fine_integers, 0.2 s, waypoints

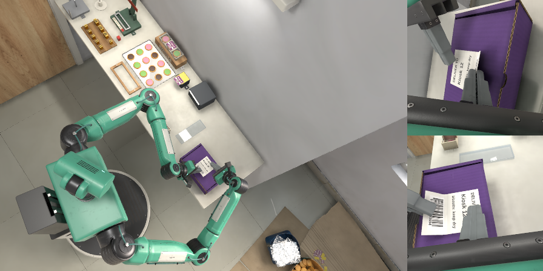R 638 -77 108, -17 74 -65, 98 22 -1, 0. L 556 -73 109, 72 -18 -67, -69 -15 -71, 0. Base. Camera 222 -253 1762, 25 19 -95, 89 -43 15
63788,-7737,10776,-14869,-18491,-6834,0,55640,-7250,10852,-18733,17417,-10024,26,0,0,0

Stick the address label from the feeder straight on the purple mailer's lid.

63766,-7807,10492,-14896,-18496,-6859,0,55652,-7281,10923,-18736,17431,-10017,7,-7,-9,3
